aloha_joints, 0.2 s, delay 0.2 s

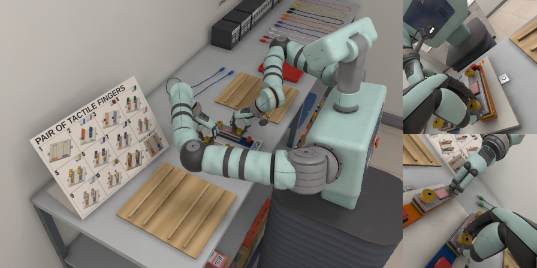R joints 91 44 -80 137 87 -117 146, 388 -45 920, 0 0 -100, 100 9 0, 16, tips 13 25 104, 17 55 105, 4 53 105. L joints 85 34 -64 73 160 -125 -57, 472 58 918, 0 0 -100, 93 36 0, 16, tips 13 -25 104, 17 -54 105, 3 -54 105. Torso joints 210. Base. Camera 11 926 1847, 36 -64 -68, -87 -50 1
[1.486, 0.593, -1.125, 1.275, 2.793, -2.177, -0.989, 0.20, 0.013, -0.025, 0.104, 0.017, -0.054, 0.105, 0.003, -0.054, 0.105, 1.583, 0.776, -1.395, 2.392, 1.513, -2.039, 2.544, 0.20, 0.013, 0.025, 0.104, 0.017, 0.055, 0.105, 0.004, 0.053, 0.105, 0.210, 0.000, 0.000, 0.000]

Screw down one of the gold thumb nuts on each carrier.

[1.435, 0.658, -1.078, 1.364, 2.681, -1.990, -0.880, 0.25, 0.014, -0.022, 0.104, 0.017, -0.056, 0.105, 0.003, -0.056, 0.105, 1.464, 0.863, -1.298, 2.421, 1.359, -1.825, 2.123, 0.25, 0.012, 0.022, 0.104, 0.017, 0.057, 0.105, 0.003, 0.055, 0.105, 0.210, 0.000, 0.000, 0.000]
